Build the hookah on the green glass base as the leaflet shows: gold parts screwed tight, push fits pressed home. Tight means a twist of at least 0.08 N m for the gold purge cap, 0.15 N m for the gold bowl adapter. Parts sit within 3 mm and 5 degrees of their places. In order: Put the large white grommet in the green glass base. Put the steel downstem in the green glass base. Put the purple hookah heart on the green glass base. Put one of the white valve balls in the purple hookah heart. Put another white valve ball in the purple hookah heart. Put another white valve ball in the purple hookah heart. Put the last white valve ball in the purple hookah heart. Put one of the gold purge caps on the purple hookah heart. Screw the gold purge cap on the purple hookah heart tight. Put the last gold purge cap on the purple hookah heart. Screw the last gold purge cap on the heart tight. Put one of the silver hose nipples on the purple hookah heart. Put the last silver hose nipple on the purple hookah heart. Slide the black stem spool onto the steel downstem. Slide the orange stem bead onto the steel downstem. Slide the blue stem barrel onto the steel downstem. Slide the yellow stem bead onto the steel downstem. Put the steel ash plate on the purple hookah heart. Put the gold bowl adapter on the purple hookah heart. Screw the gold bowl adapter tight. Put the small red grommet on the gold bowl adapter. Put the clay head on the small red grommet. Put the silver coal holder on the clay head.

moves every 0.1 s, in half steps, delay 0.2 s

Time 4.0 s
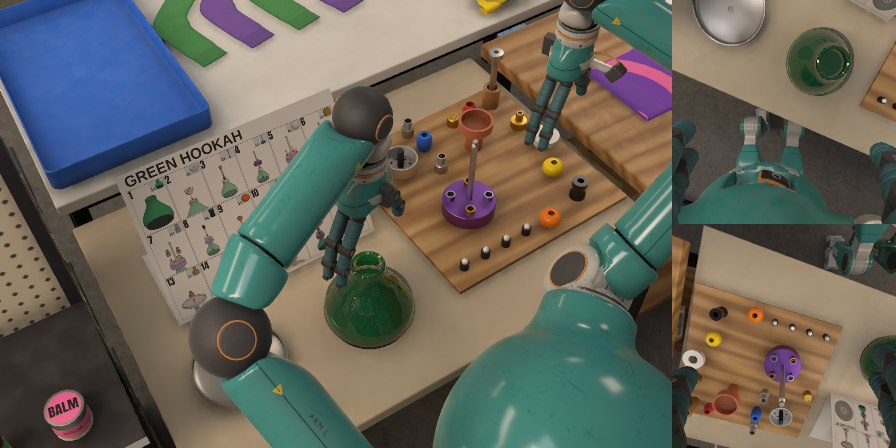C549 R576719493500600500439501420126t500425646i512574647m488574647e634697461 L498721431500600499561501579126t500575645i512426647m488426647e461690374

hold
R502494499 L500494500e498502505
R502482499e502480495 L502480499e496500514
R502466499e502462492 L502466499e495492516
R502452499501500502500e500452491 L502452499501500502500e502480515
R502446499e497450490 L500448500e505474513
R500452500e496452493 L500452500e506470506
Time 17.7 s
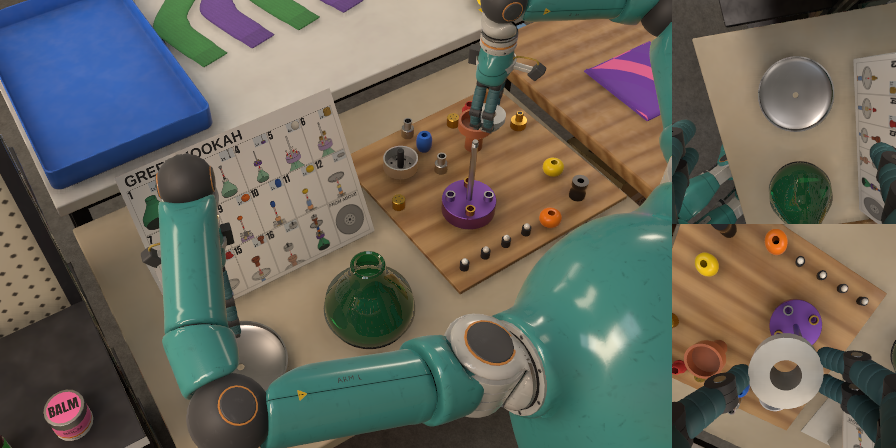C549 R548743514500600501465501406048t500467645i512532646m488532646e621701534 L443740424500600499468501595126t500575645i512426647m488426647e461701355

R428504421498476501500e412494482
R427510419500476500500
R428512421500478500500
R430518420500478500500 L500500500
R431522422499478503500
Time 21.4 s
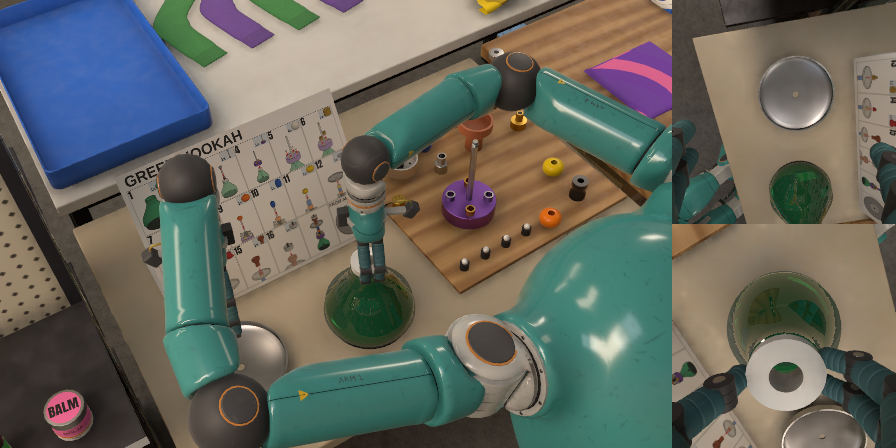C549 R499767458499600498517498401049t500467645i512533646m488533646e559712504 L443740424500600499468501595126t500575645i512426647m488426647e461701355

R500514500
R500504500
R500500500
R500496500500500500500
R500496500
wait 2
R500500500t500516496i500487498m500487498
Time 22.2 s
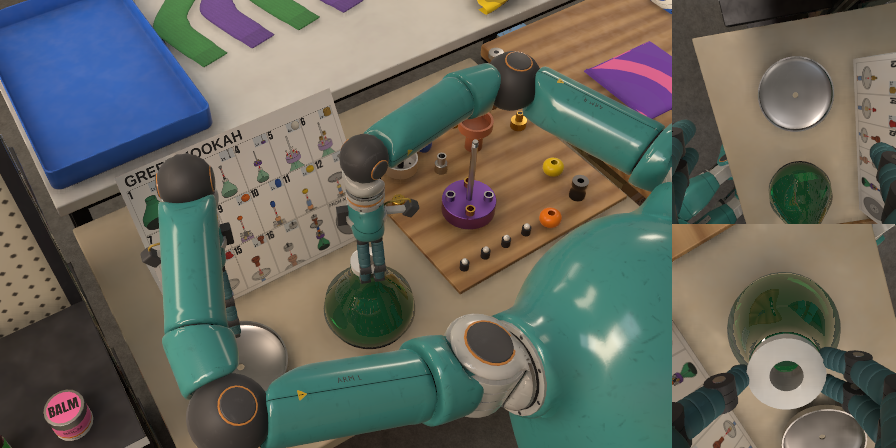C549 R499767458499600497517498401052t500465645i512534647m488534647e559712504 L443740424500600499468501595126t500575645i512426647m488426647e461701355

R500502500t500500499i500499500m500499500
Rt500499500i500501500m500501500
Rt500498500i500503500m500503500
Rt500497500i500504500m500504500
R500502500t500492500i500508500m500508500
R500502500t500491500i500508500m500508500
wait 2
R500496500t500501501i500499500m500499500
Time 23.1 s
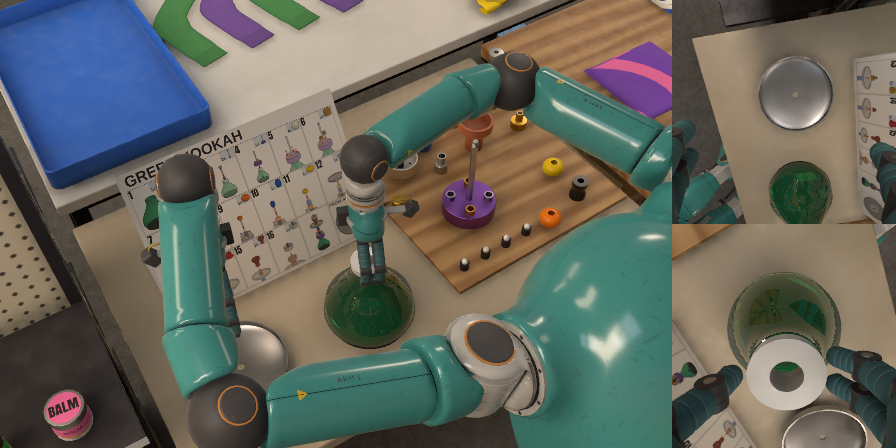C549 R499767458499600498517498401068t500457645i512542647m488542647e559712504 L443740424500600499468501595126t500575645i512426647m488426647e461701355

R500478500t500511501i500490500m500490500
R501458502t500513500i500488500m500488500
R503456510t500507500i500493500m500493500
R508464523t500508498i500494499m500494499
R521476550t500503500i500497500m500497500
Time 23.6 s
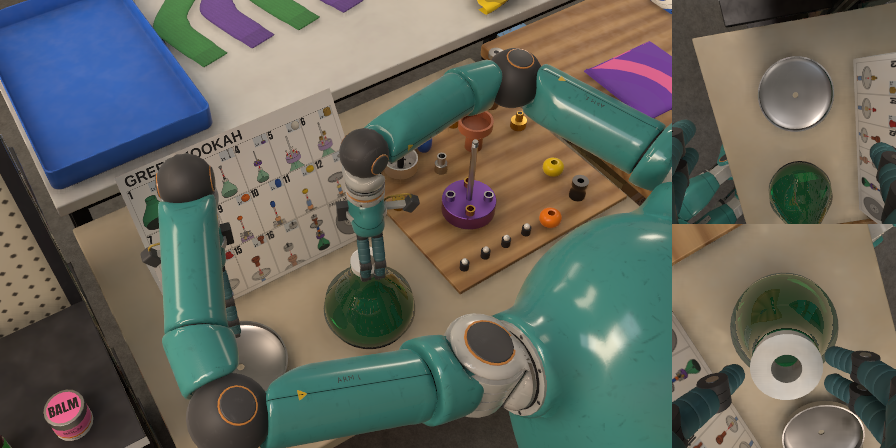C549 R499760459499600498517498401051t500466645i512534647m488534647e559708504 L443740424500600499468501595126t500575645i512426647m488426647e461701355

R530484575t500508498i500493499m500493499
R537490591t500517495i500486497m500486497
R540494597502500499500t500503500i500498500m500498500
R541496598t500493502i500504501m500503501
R542498596
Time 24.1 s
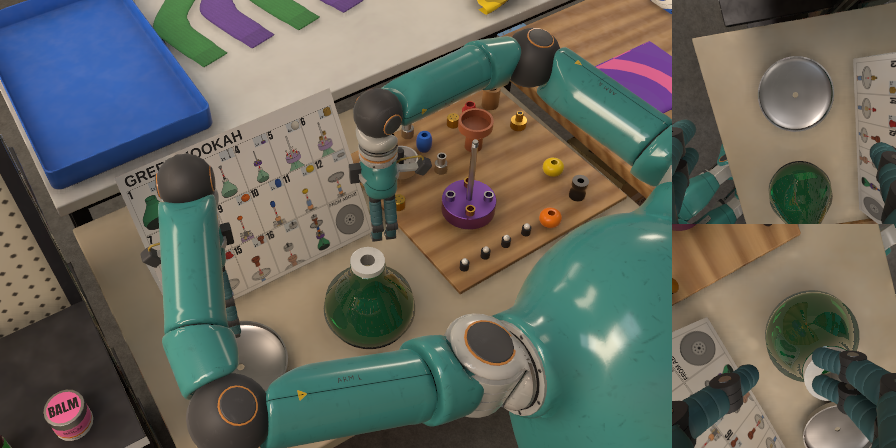C549 R506756476499600498517498401028t500479642i512524645m488524645e572707517 L443740424500600499468501595126t500575645i512426647m488426647e461701355

R543500597
R544500599
R545500596m500501500
R545500596
R545500594
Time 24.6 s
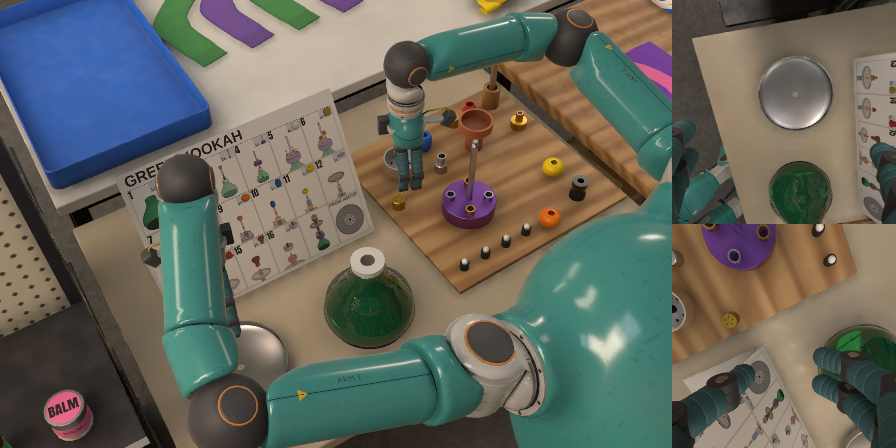C549 R519756505499600499517499401044t500469645i512530646m488529646e590709529 L443740424500600499468501595126t500575645i512426647m488426647e461701354

R546500596502502499500
R546500596e557494516
R547500597e553496514
R548500595
R549502592
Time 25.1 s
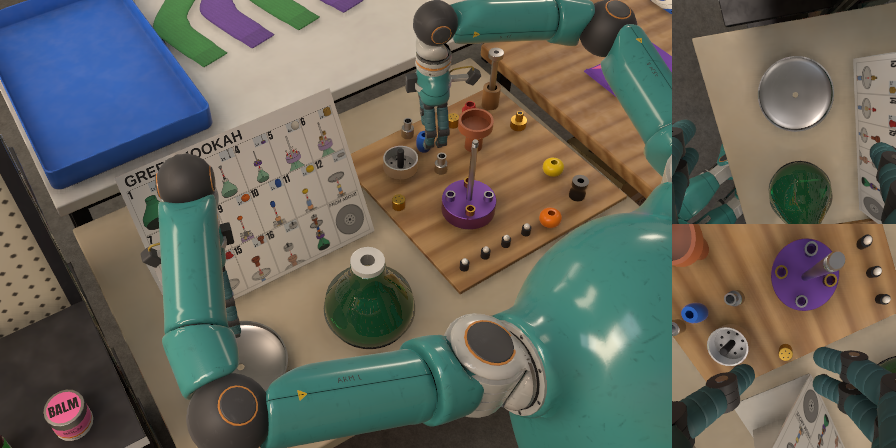C549 R531756529499600499516500401044t500469645i512530646m488530646e606709535 L443740424500600499468501595126t500575645i512426647m488426647e461701354

R549500592
R549500596
R550502594
R550502594
R550500594
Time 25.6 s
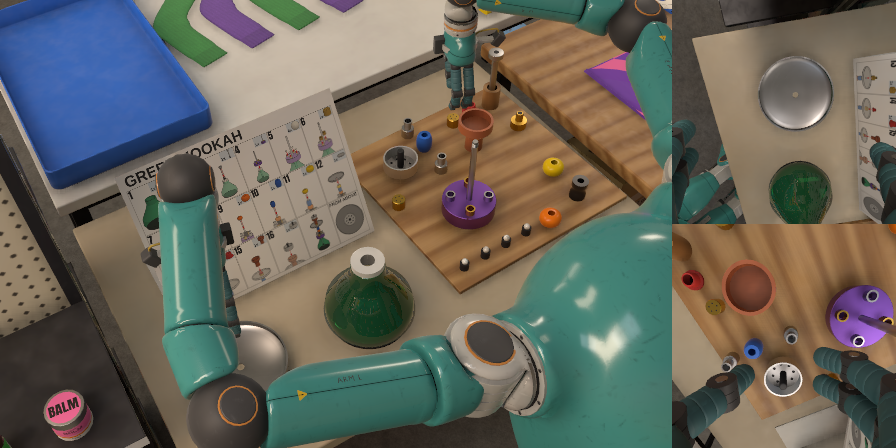C549 R546756557500600499516499401044t500469645i512530646m488530646e617710536 L443740424500600499468501595126t500575645i512426647m488426647e461701354

R552500593
R552502590
R553504592503498501500
R549502585
R543502577
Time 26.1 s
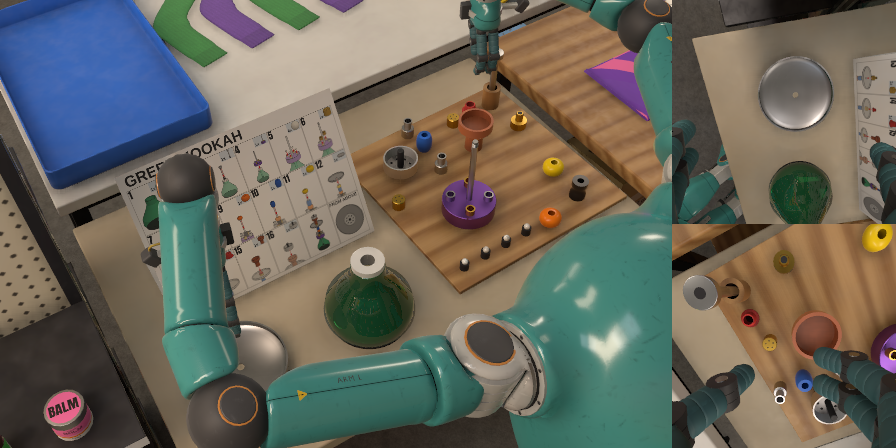C549 R559756580500600499516499401044t500469645i512530646m488530646e619711537 L443740424500600499468501595126t500575645i512426647m488426647e461701355

R531500556
R519500535
R509500516
hold
hold
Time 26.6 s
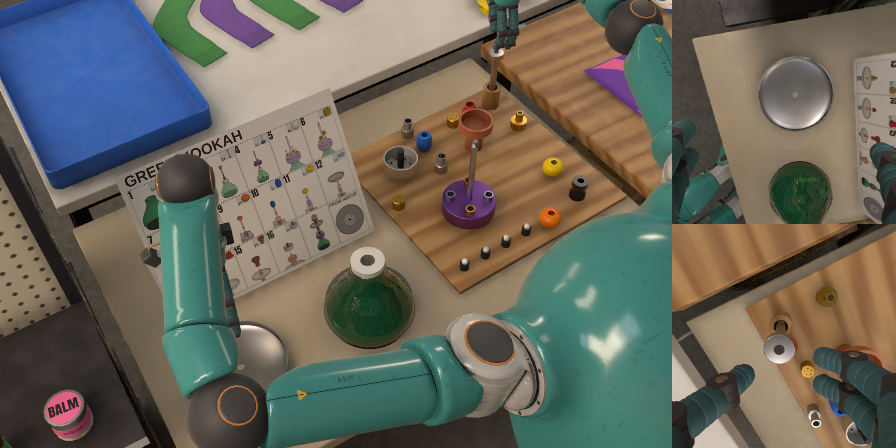C549 R568757595499600500517500401044t500469645i512530646m488530646e613712536 L443740424500600499468501595126t500575645i512426647m488426647e461701355

R498514501
R497530502
R497538502
R498536501
R500532500
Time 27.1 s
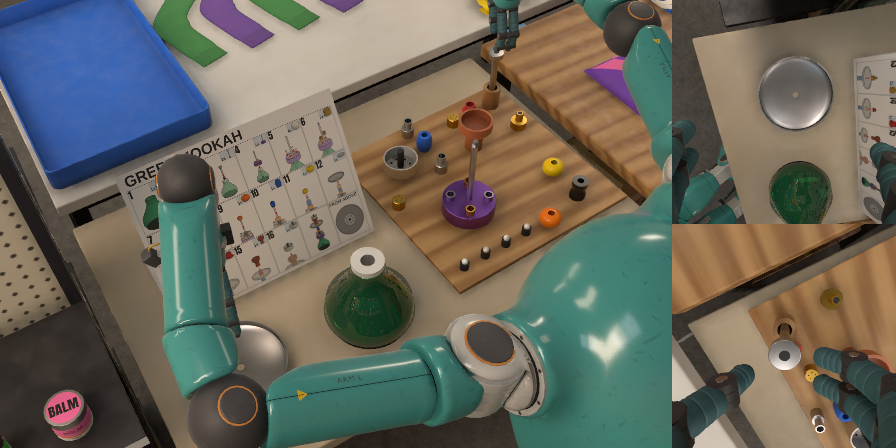C549 R568762596500600500517500401044t500469645i512530646m488530646e613714537 L443740424500600499468501595126t500575645i512426647m488426647e461701355

R500528500
R500516500
hold
hold
Rt500504500i500496500m500496500
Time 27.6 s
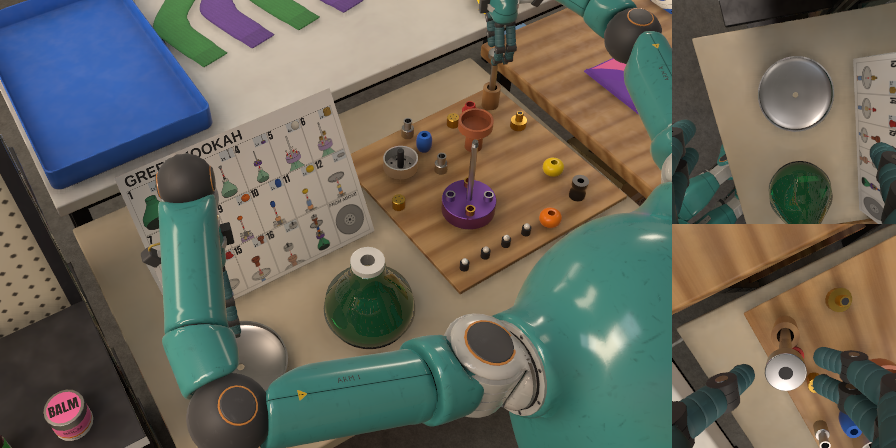C549 R568768596499600500517501401044t500469645i512530646m488530646e615717537 L443740424500600499468501595126t500575645i512426647m488426647e461701355

hold
Rt500504500i500496500m500496500
Rt500504500i500496500m500496500
Rt500504500i500496500m500496500
Rt500504500i500496500m500496500
Rt500504500i500496500m500496500
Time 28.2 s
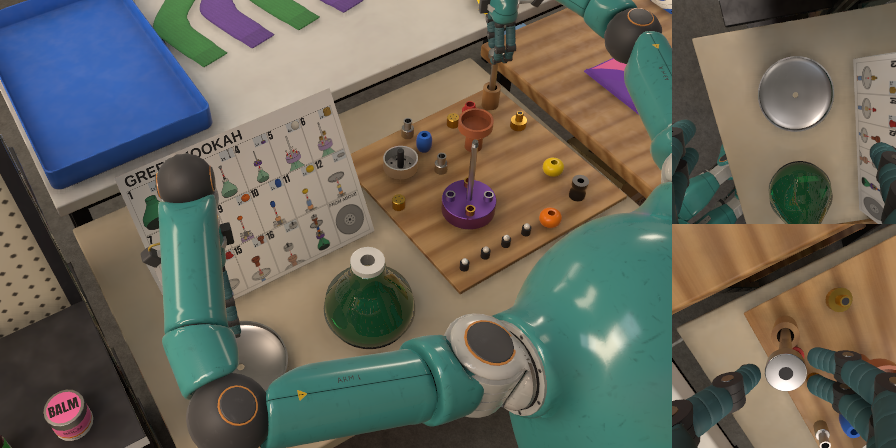C549 R568768596499600500517501401031t500476645i512524646m488523646e615717537 L443740424500600499468501595126t500575645i512426647m488426647e461701355

Rt500504500i500496500m500496500
Rt500504500i500496500m500496500
Rt500501500i500501500m500500501
Rt500505498i500496499m500496499
Rt500511496i500492497m500492497
R500498500t500515494i500488496m500488495
R500476500t500514495m500489496
R500450500i500489497
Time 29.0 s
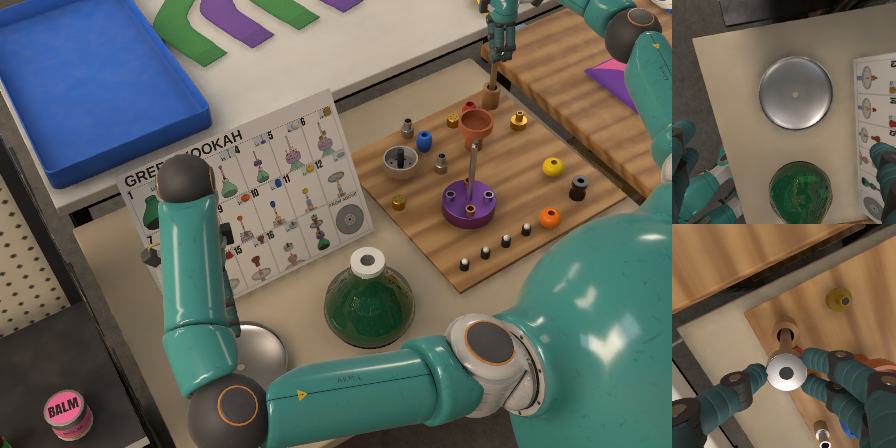C549 R568768596499600500517500401024t500480645i512520646m488520646e615717537 L443740424500600499468501595126t500575645i512426647m488426647e461701355

R499434498m500489497
R498430497
R495440487
R488456470
R474460446499500498500
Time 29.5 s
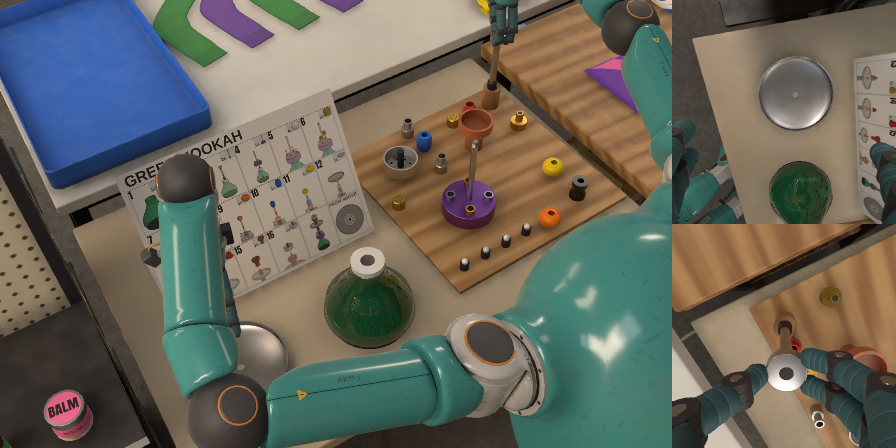C549 R568753595499600500517501401023t500480645i512520646m488519646e612709536 L443740424500600499468501595126t500575645i512426647m488426647e461701355

R463460425
R457462410e526480497
R457466410
R456470408
R453468407e496478493
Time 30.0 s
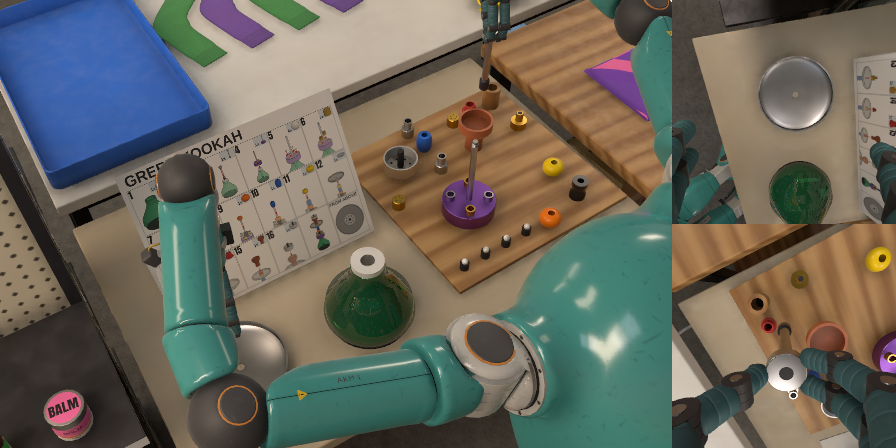C549 R559743577500600501517501401023t500480645i512520646m488519646e618705535 L443740424500600499468501595126t500575645i512426647m488426647e461701355

R455472406e492470490
R455472406e487470489
R454474404e479468487
R453474407e473468485 Le503494498
R453474407e469476485
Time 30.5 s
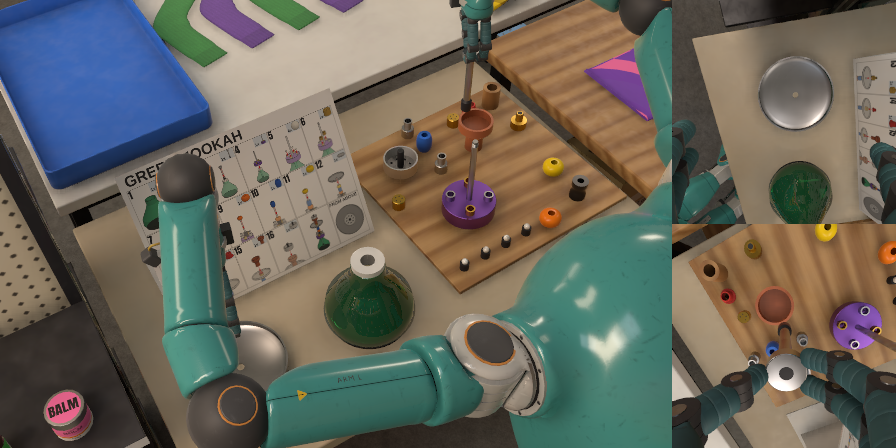C549 R545734549500600501517501401023t500480645i512520646m488519646e615697533 L443740424500600499468501595126t500575645i512426647m488426647e461701355

R455476406e462478485
R454478404
R453480407
R452480405
R454482404
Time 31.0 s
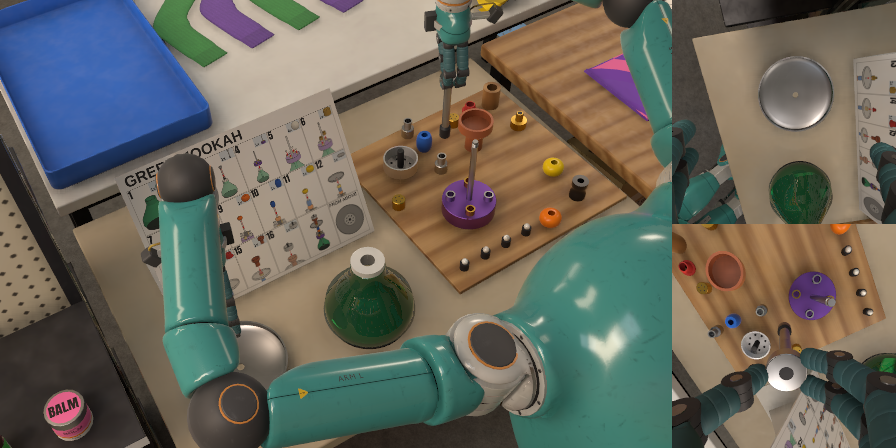C549 R533728526500600500517500401023t500480645i512520646m488519646e604691528 L443740424500600499468501595126t500575645i512426647m488426647e461700354

R454484404
R454486404
R452488405
R452490405
R453494403
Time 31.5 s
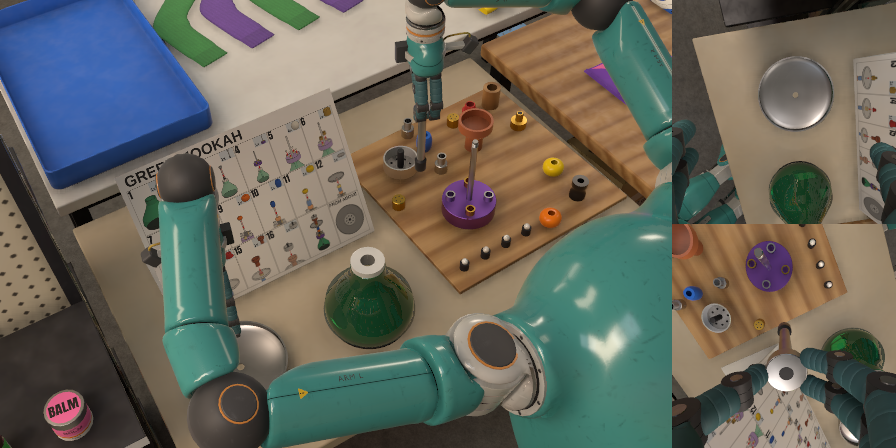C549 R519724498500600500517500401023t500480645i512520646m488519646e588686519 L443740424500600499468501595126t500575645i512426647m488426647e461700354

R453498403
R452502405
R453504407
R455508411
R459510418
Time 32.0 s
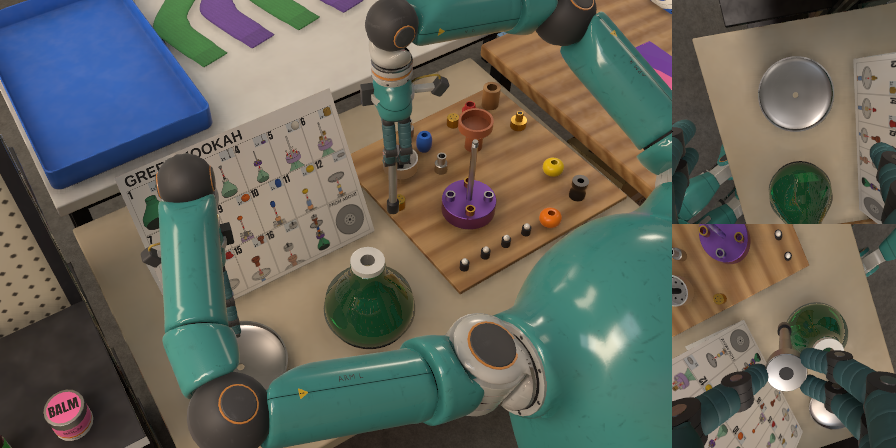C549 R507724474500600500517500401023t500480645i512520646m488519646e571684504 L443740424500600499468501595126t500575645i512426647m488426647e461700354

R470510439
R481508462
R491504484
hold
hold
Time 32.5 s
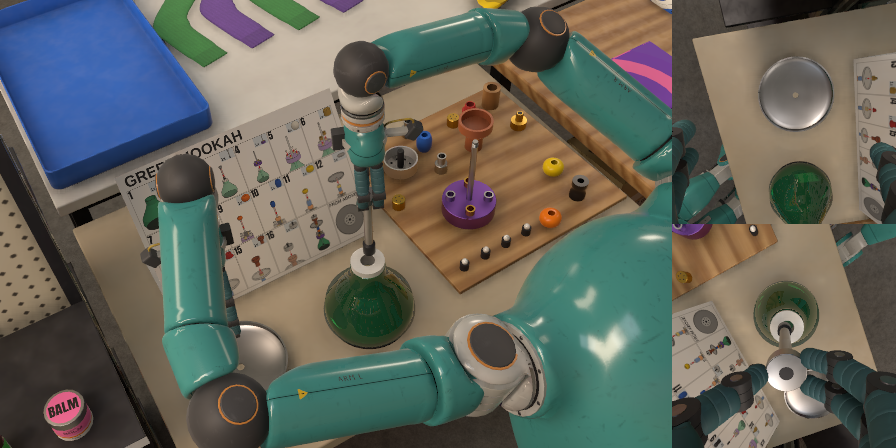C549 R498726457500600500517500401023t500480645i512520646m488519646e562684493 L443740424500600499468501595126t500575645i512426647m488426647e461700354

R501506502499500503500
R502516503497500502500
R502530503
R501546502500500500500
R500564500e496520514
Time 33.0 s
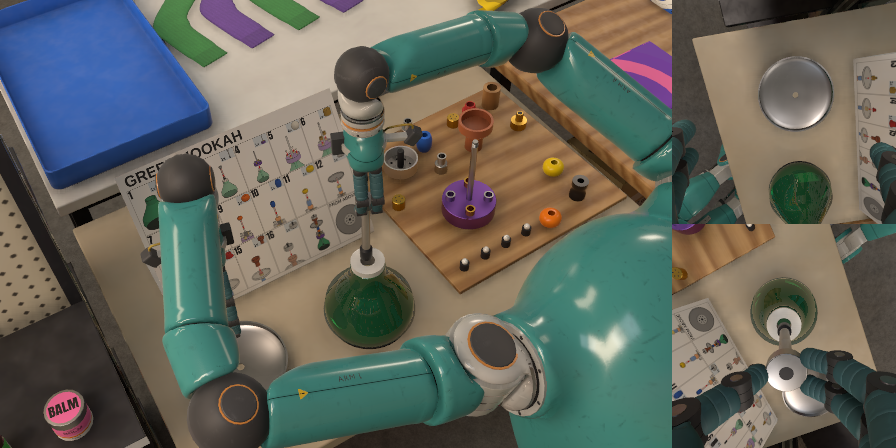C549 R499729458499600498517498401023t500480645i512520646m488519646e563686496 L443740424500600499468501595126t500575645i512426647m488426647e461700354

R500574500
R500580500
R498578501
R500578500
R500574500
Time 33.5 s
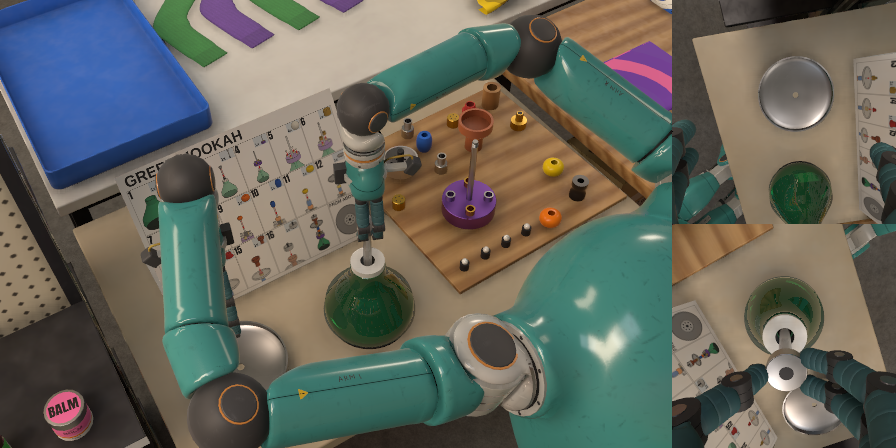C549 R499747458499600499517499401023t500480645i512520646m488519646e562694500 L443740424500600499468501595126t500575645i512426647m488426647e461700354

R500560500
R500540500
R500520500
hold
hold
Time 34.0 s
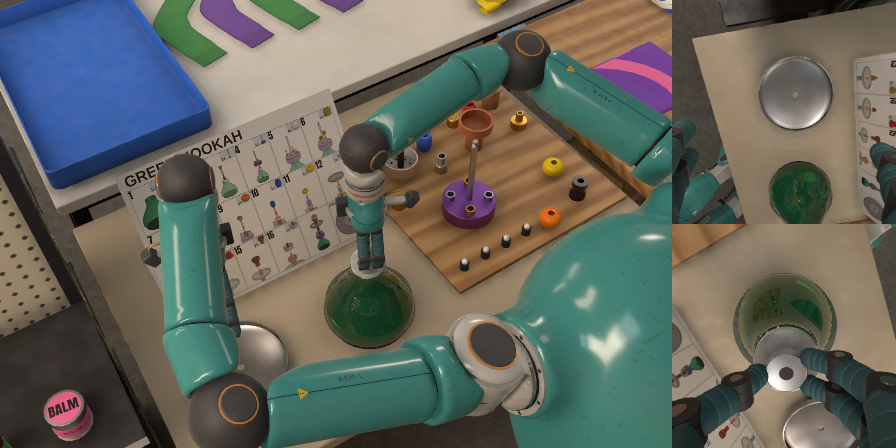C549 R499763458499600498517499401023t500480645i512520646m488519646e560700502 L443740424500600499468501595126t500575645i512426647m488426647e461700354

hold
R500500500t500507498i500494498m500494498
R500502500t500501500i500499500m500499500
Rt500499500i500502500m500502500
Rt500497500i500503500m500503500
Rt500496500i500504500m500504500
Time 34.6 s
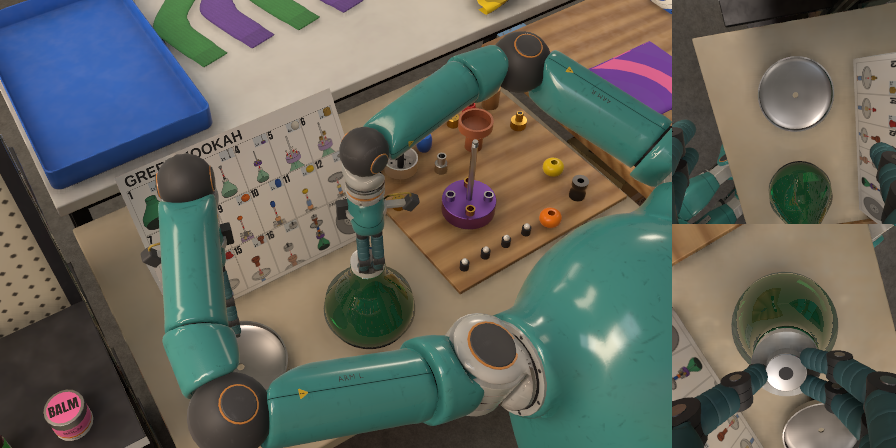C549 R499763458499600498517499401026t500478645i512521646m488521647e560700502 L443740424500600499468501595126t500575645i512426647m488426647e461700354

Rt500493500i500506500m500507500
Rt500493500i500506500
Ri500505500m500505500
R500494500t500495500i500507500m500507500
R500474500t500488500i500516500m500517499
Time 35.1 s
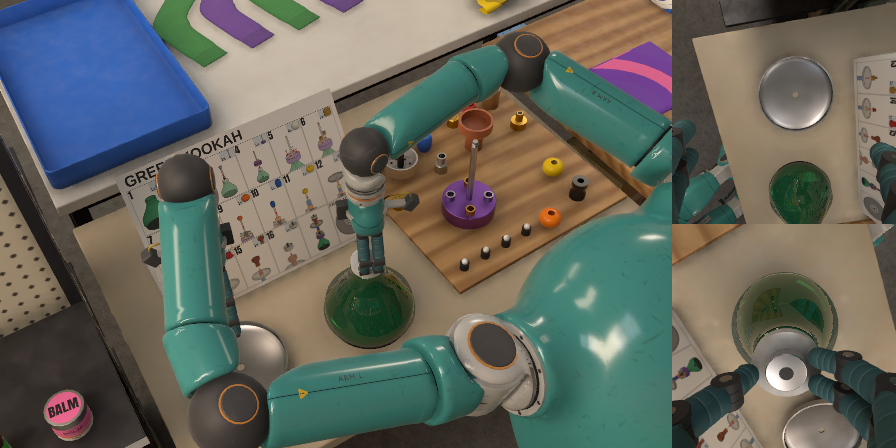C549 R499763458499600498517499401040t500471645i512527646m488527646e560700502 L443740424500600499468501595126t500575645i512426647m488426647e461700354

R501456502t500481500i500521500m500521500
R508458510501496502500t500476500i500524500m500524500
R521474525500490504500t500474500i500524500m500523500
R539486549498480508500t500477500i500522500m500522500
R555496570497472511500
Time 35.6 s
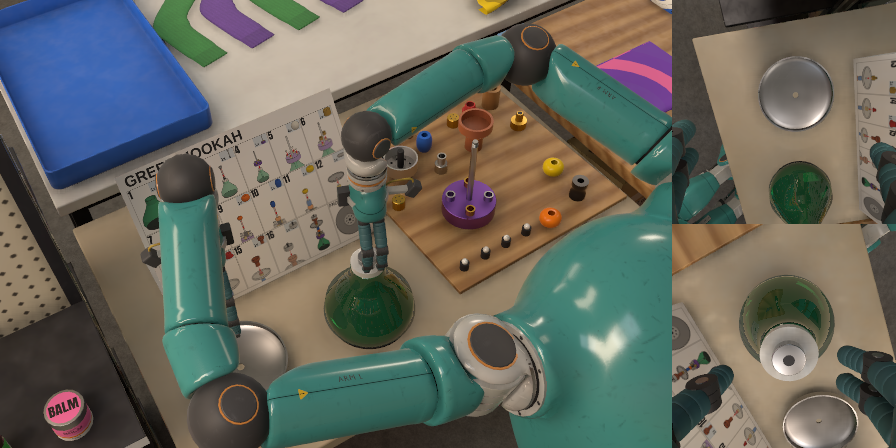C549 R501755460497600499520499402094t500444646i512556647m488555647e563696504 L443740424500600499468501595126t500575645i512426647m488426647e461700354

R564504581495468512500
R567508584494466515500t500497500
R568510586493466516500t500499500
R568512586492468514500
R567516587492468514500
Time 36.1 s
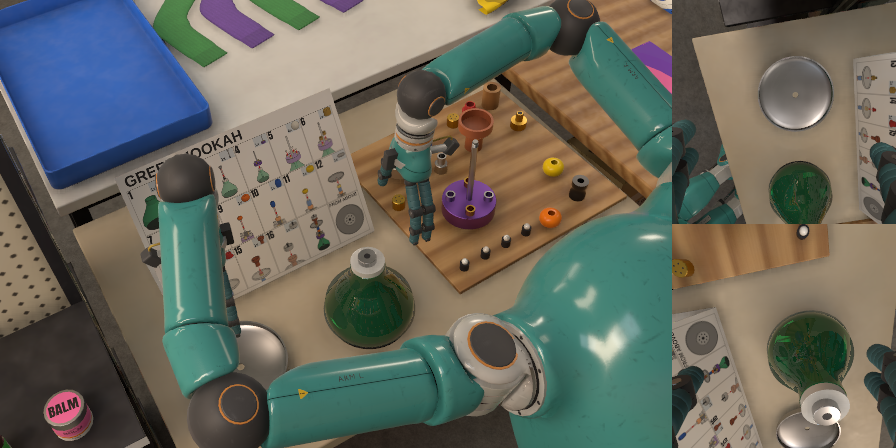C549 R517756481485599492548500412124t500429646i512570647m488570647e589701527 L443740424500600499468501595126t500575645i512426647m488426647e461700354

R568520588489468513500
R568524586487468514500e622536530
R567528584487468514500e615534518
R566534582484468513500e605532508
R563544580483470514500
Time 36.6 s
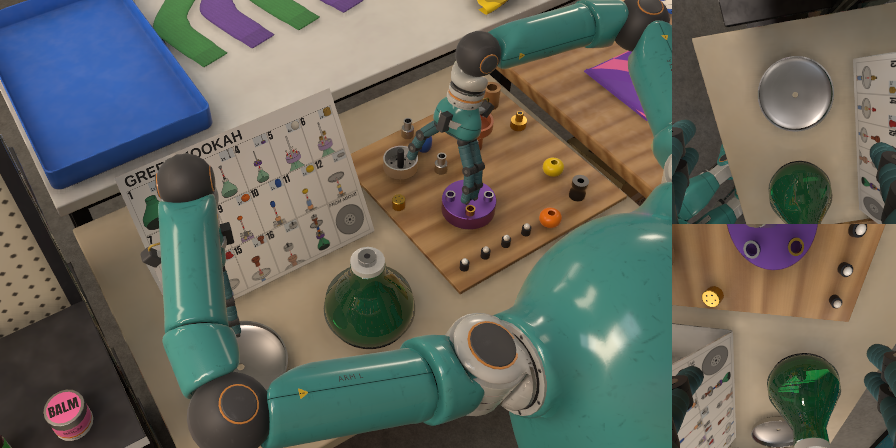C549 R536761504476594476572501430124t500429646i512570647m488570647e622711537 L443740424500600499468501595126t500575645i512426647m488426647e461700354

R558556571483472514500
R547570556484474511500
R528582530487482510500
R512582505492488507500
R500564491495494503500
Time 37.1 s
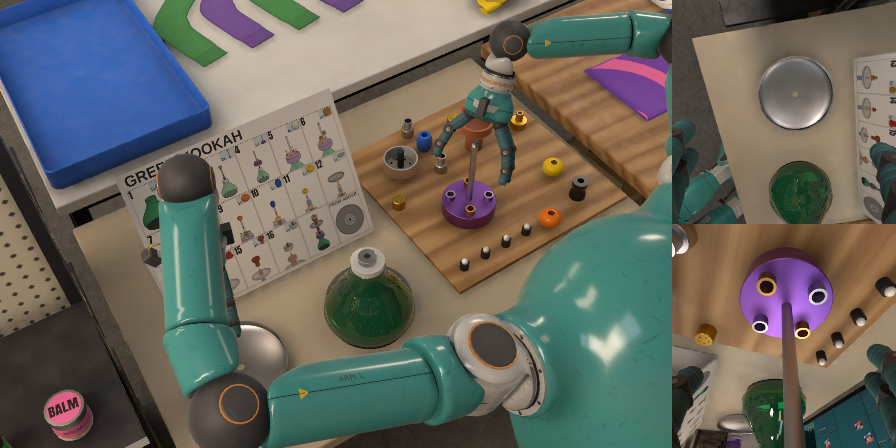C549 R550780520473585455586501450124t500429646i512570647m488570647e639722536 L443740424500600499468501595126t500575645i512426647m488426647e461700354

R493540488
R495520491
hold
hold
hold
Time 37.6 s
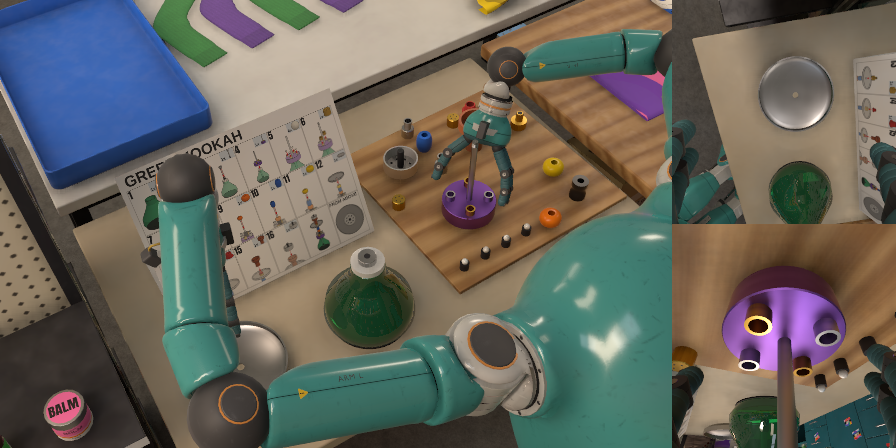C549 R549788518473584454587501451124t500429646i512570647m488570647e638727537 L443740424500600499468501595126t500575645i512426647m488426647e461700354

R503516501
R503532501
R503536501
R500534500500498500500
R500532500
R500528500
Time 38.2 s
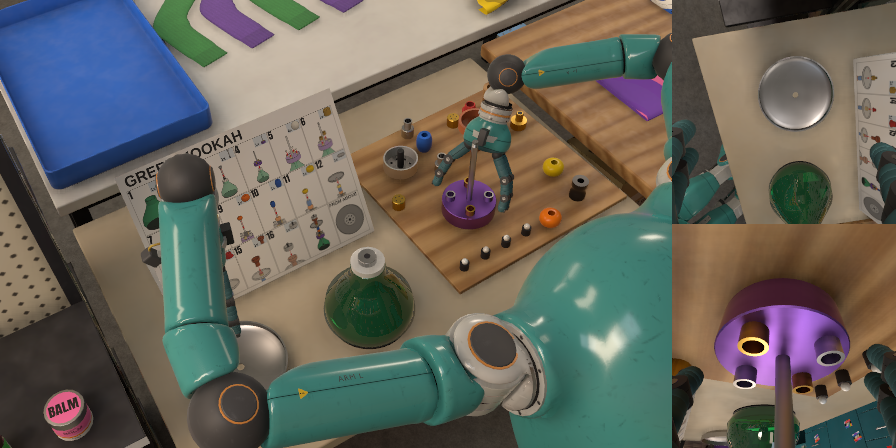C549 R549794518473584454587501451124t500429646i512570647m488570647e638730537 L443740424500600499468501595126t500575645i512426647m488426647e461700354

R500516500
R500506500
hold
hold
Rt500505500i500496500m500496500
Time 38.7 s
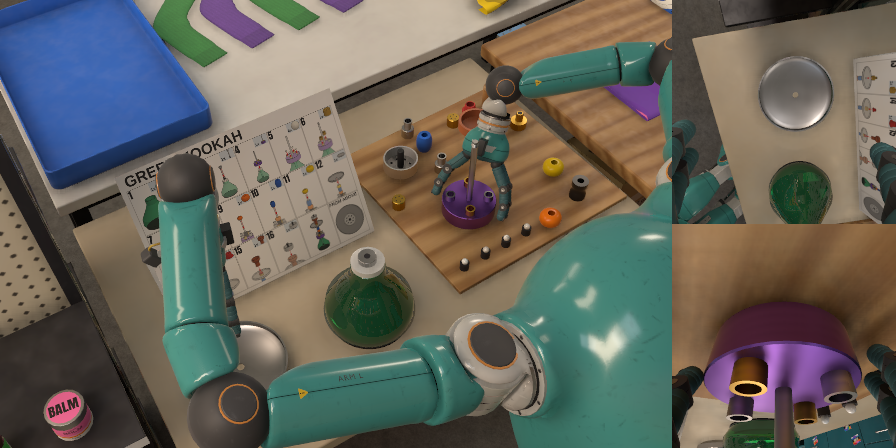C549 R549798518474584453588501452119t500432646i512568647m488568647e637732537 L443740424500600499468501595126t500575645i512426647m488426647e461700354

Ri500495500m500495500
Rt500505500
Rt500503500i500496500m500496500
Ri500496500m500496500
Rt500502500i500496500m500496500
Rt500502500i500496500m500496500
Rt500503500i500496500m500496500
Rt500503500i500496500m500496500
Rt500503500i500496500m500496500
Rt500498500i500496500m500501500
Rt500504501m500496501
Rt500518501i500488501m500486501
